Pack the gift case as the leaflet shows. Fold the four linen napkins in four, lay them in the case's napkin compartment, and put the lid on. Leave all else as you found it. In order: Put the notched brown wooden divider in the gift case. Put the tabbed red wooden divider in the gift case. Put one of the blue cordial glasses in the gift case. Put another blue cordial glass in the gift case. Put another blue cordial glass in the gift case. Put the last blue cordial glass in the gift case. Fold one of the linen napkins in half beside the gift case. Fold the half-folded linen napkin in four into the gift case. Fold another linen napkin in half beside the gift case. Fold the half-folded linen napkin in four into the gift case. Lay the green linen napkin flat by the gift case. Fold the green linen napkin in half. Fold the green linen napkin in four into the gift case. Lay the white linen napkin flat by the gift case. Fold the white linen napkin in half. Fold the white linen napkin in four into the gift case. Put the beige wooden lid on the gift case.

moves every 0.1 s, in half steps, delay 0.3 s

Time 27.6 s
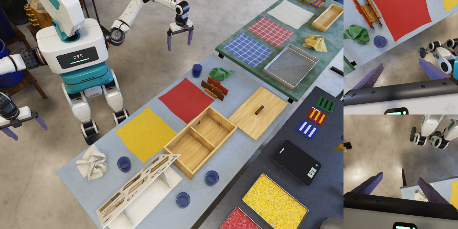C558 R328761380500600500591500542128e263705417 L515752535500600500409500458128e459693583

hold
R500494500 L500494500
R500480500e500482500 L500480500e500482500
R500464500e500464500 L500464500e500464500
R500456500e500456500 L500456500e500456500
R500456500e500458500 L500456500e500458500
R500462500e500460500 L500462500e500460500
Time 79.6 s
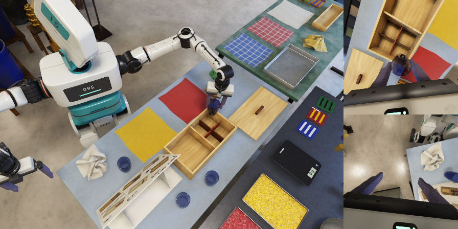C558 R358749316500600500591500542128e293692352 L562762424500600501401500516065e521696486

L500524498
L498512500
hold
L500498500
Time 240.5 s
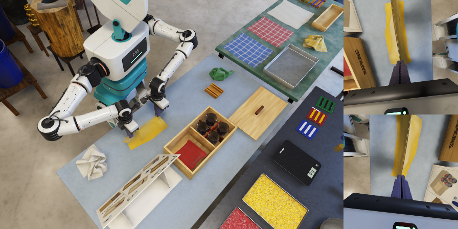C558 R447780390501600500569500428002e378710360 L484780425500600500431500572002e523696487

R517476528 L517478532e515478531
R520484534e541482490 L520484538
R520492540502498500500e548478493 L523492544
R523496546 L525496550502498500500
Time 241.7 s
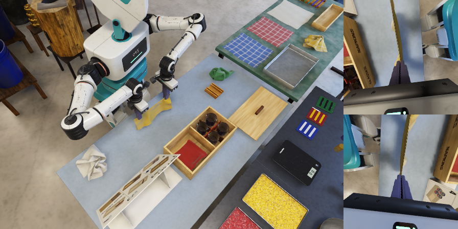C558 R460770414501600501570500429002e411700358 L496770450499600499430500571002e536690514

R525500550500500500500 L527500551e510496559
R525500550 L527500551
R523500544 L525498548
R520502538 L522500540
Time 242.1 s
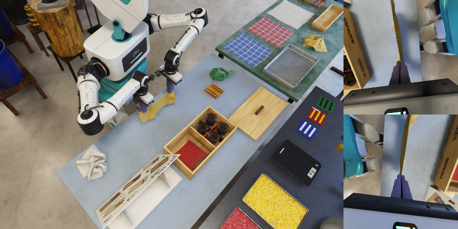C558 R466769425500600500571500429002e427696362 L502770461499600500429500571002e539690527

R515502529 L517500530
R510500519 L512500521
R503500510 L507500511
R500502502
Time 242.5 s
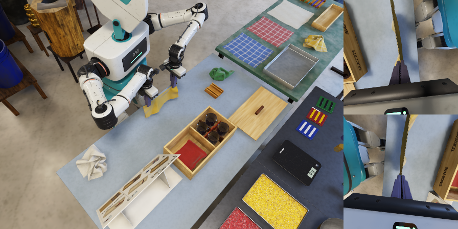C558 R471769434500600500570500429002e437695367 L507770470499600500429500571002e540691538

hold
hold
R500508496500500502500 L504506498502500500500
R503514494 L506514495
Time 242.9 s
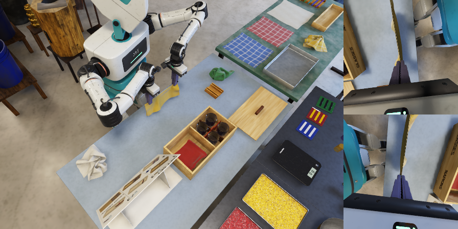C558 R472769436500600501570500429002e439695368 L508770472499600500429499571002e540691539

R505522491502500504500 L507520493504500502500
R507526491503500506500 L509524491504500502500
R509530489503500506500 L513528489504500502500
R509532487502500504500 L515530486504500502500
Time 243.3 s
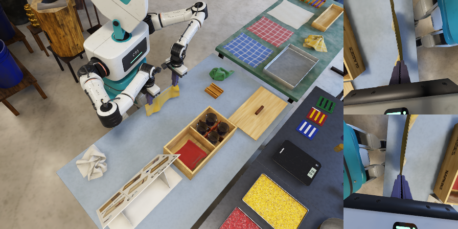C558 R472771436500600501571501429002e439697368 L508772472499600501429498571002e541693538

R510532485502500504500 L514528484504500502500
R514530482 L516528484502500502500e502512484
R516530482502500502500 L518528484e500508484
R516528480 L518526482
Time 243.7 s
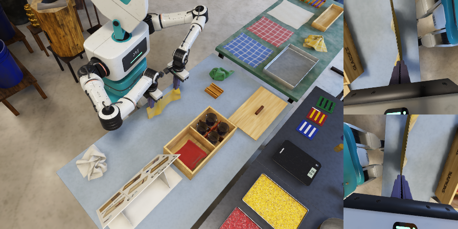C558 R474777434496600504571505429002e439701367 L511777469496600504429495571002e542696534

R514528480500500502500 L518526482502500500500
R516528480500500502500 L520526482
R518528480 L520526482502500500500
R516528478500500502500 L520526482502500502500
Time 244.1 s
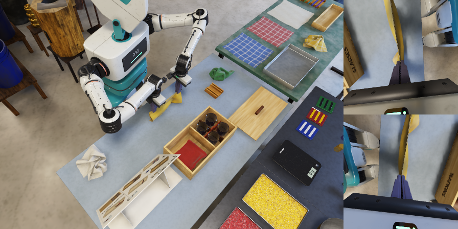C558 R478783430495600505570507429002e438705366 L514783466495600505429493571002e542699531

R516528478 L520526480
R516528480502500502500 L518526482
R518528480 L520526482502500500500
R518528478500500502500e504506502 L520526482
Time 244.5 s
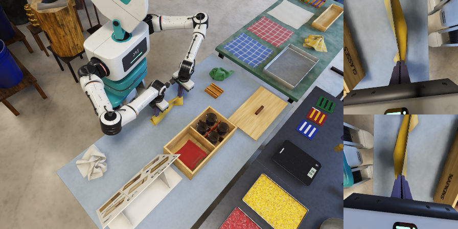C558 R482788426494600506570509430002e438708366 L518788462494600506430491570002e542702527

R516526478500500502500 L520526482502500500500
R516526478502500502500 L520524482502500502500
R518526478 L520524480
R518526478500500502500 L520524480502500500500
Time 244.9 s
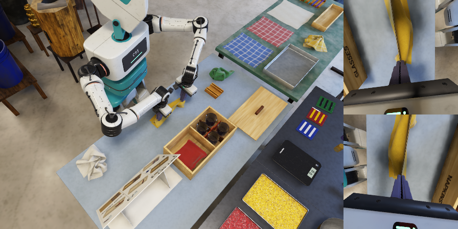C558 R486794422492599507570510430002e439710366 L522794458493599507430490570002e542706523

R518526478500500504500 L522524480502500500500
R518526478 L522522480502500502500
R518524476502500502500 L522522480
R518522476 L522520478
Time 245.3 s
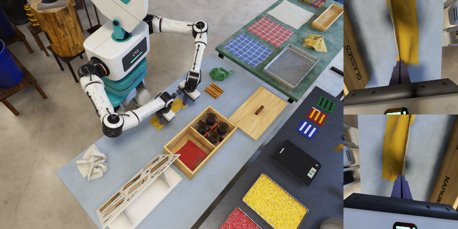C558 R490798419491599509570512430002e440714366 L526799454492599509430488570002e541709519

R518518476 L520516480
R516516478 L518512482
R512512483 L517508486
R509508487 L513506489
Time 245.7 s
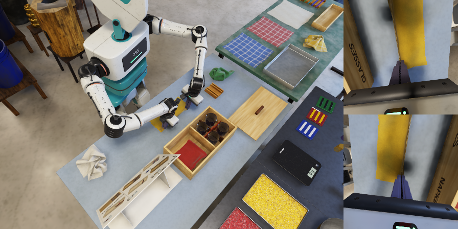C558 R494803414490599510570514430002e441716367 L530803450490599510430486570002e540713515

hold
L502502498502500500500
hold
hold
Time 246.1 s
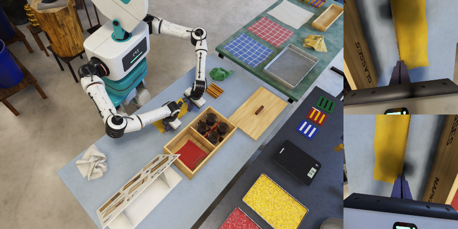C558 R497804412490599510570514430002e442717368 L533804448490599510430486570002e540714513

R498504496498500502520 L502500498500500500520
hold
hold
R500502496500500500500
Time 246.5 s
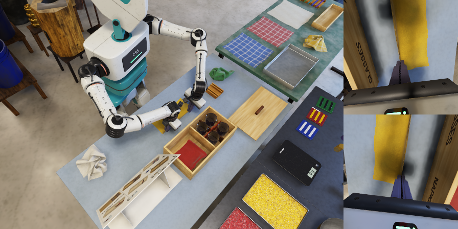C558 R497804412490599510570514430002e442717368 L533804448490599510430486570002e540714512

hold
hold
hold
hold
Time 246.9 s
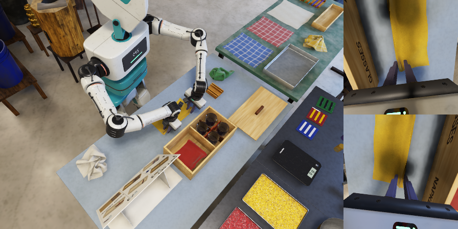C558 R497805411490599510570514430022e442717368 L533804448490599510430486570022e539714512

R504496496 L504496496
R507488493 L507488491
R513480489 L513480487e497486492
R517474486500500498500e502492500 L514474484498502498500e497482490
R515468488498500496500e500482500 L511470487498502496500e498478498
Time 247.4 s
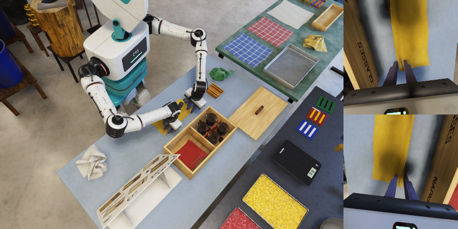C558 R498803410490599510570514430022e442717368 L534803447490599510430486570022e539714511

R509464491495500494500 L507464491495500494500
R506462495493500495500 L504460496493500495500
R502464498493500495500 L502464498493500495500
R502462498493500495500 L504462498493500495500
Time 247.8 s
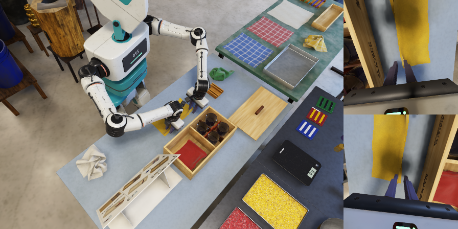C558 R501797408492599508570511430022e442713367 L537797444493599508430489571022e539710511

R500462496493500493500 L502462498493500495500
R500466498495500494500 L500466500495500494500
R502470500496500496500 L500470500495500494500
R502478500496500496500 L502478500496500496500
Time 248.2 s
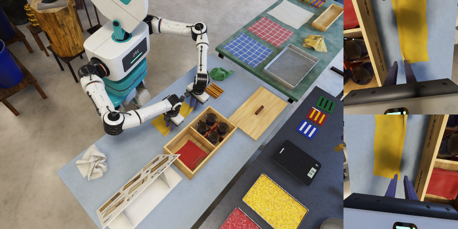C558 R501789407497600503571504429022e440708367 L537788443497600503430496571022e540705515

R500484500 L502486498498500498500
R500492500 L500492498
hold
L500500500
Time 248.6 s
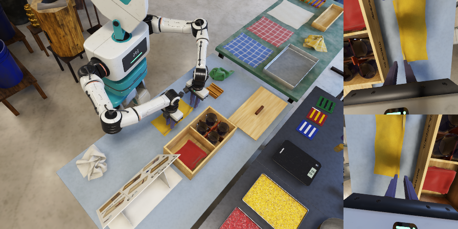C558 R501783407500600500571500429022e439705366 L537783443500600500430500571022e540702517

R500500500
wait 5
R500500504500494500536 L505498512500496500530
R501502510500486500500 L512494521500490500500
R502502516500480500500 L519490532500484498500e505486534
